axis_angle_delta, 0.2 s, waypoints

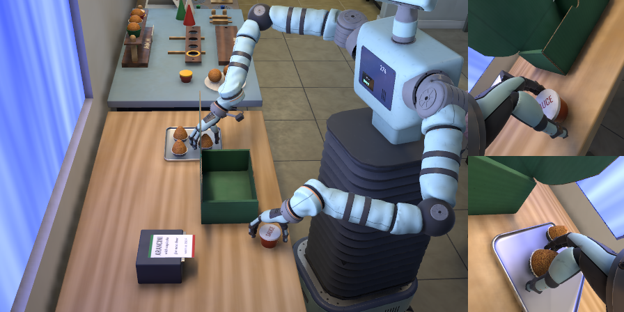R 569 -224 21, 0 0 -100, 100 9 0, 68, tips 13 -1 104, 18 79 105, 3 80 105. L 515 250 27, 0 0 -100, -84 54 0, 74, tips 13 4 104, 18 -83 105, 3 -82 106. Base. Camera 922 1094 989, -26 -76 -60, -95 30 4

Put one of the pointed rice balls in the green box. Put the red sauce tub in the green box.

right position: 0.0 0.0 0.0; gripper: 5.8; thumb: 0.0 0.5 0.0; index: 0.0 -0.6 0.0; middle: 0.0 -0.5 0.0
left position: 0.0 0.0 0.0; gripper: 6.5; thumb: 0.0 -0.5 0.0; index: 0.0 0.5 0.0; middle: 0.0 0.4 0.0
base: 0.0 0.0 0.0
